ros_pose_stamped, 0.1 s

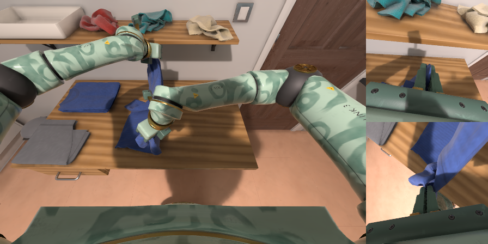R 356 116 1017, 12 39 -91, 73 -66 -19, 3. L 702 119 1133, 82 -18 -54, -21 -98 0, 7. Base. Head 0 54. Camera 119 1 1431, 58 0 -81, 0 -100 0
right_pose: {position: {x: 0.3564, y: 0.1160, z: 1.0166}, orientation: {x: -0.900, y: -0.382, z: -0.134, w: 0.160}}
right_gripper: {position: 0.0035}
left_pose: {position: {x: 0.7015, y: 0.1195, z: 1.1328}, orientation: {x: 0.873, y: -0.090, z: 0.476, w: 0.052}}
left_gripper: {position: 0.0072}
base: {forward: 0.0000, left: 0.0000, turn_left: 0.000}
head: {pan: -0.001, tilt: 0.948}

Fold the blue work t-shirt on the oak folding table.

right_pose: {position: {x: 0.3560, y: 0.1282, z: 1.0174}, orientation: {x: -0.900, y: -0.382, z: -0.135, w: 0.161}}
right_gripper: {position: 0.0005}
left_pose: {position: {x: 0.7012, y: 0.1315, z: 1.1340}, orientation: {x: 0.873, y: -0.091, z: 0.476, w: 0.052}}
left_gripper: {position: 0.0051}
base: {forward: 0.0001, left: -0.0118, turn_left: 0.000}
head: {pan: -0.001, tilt: 0.946}
